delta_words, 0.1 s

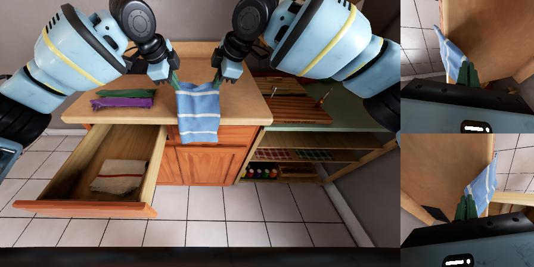R 52 228 424, -26 90 36, 2 38 -93, 2. L -80 233 424, 26 90 36, 5 -38 92, 2. Base. Head 0 49. Camera 1259, 0 75 66, 100 0 0

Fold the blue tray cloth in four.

R left 1 down 5 away 28 tipnear 1 close 2 L left 1 down 4 away 27 tipnear 1 close 2 B500500500 E501500
